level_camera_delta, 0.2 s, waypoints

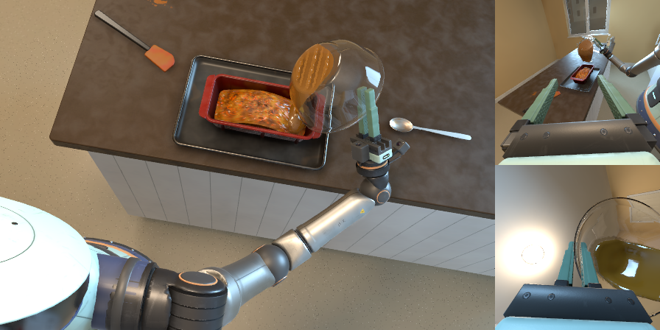R 283 817 474, -25 -74 63, -49 66 58, 10. L -420 761 426, 94 16 29, 29 3 -96, 80. Camera 1995, 6 93 36, 100 -6 0

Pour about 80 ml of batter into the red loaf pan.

R483485502501501490490 L499500499500500500500
